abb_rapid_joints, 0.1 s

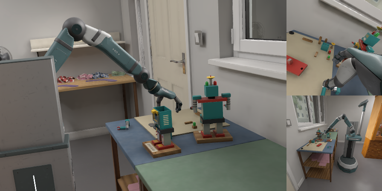R joints 80 31 104 4 28, 198 -604 127, 30 -7 -95, -21 -98 0, 69, tips 15 5 124, 24 88 125, 6 89 125. Torso joints 555. Base. Camera -1303 -209 557, 96 -18 -22, -20 -98 -8
MoveAbsJ [80.1,31.5,104.2,3.8,28.2], vmax, fine, tool0;
g_MoveTo 68.5;
Set_thumb [15.2,4.9,124.0];
Set_index [23.9,88.3,125.1];
Set_middle [6.3,88.6,125.0];
Set_torso [555.3];
Set_base [0.0,0.0,0.0];

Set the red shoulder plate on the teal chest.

MoveAbsJ [79.8,31.6,104.1,3.8,28.3], vmax, fine, tool0;
g_MoveTo 68.1;
Set_thumb [15.2,5.0,124.0];
Set_index [23.9,88.5,125.0];
Set_middle [6.3,88.8,125.0];
Set_base [7.8,0.0,0.1];
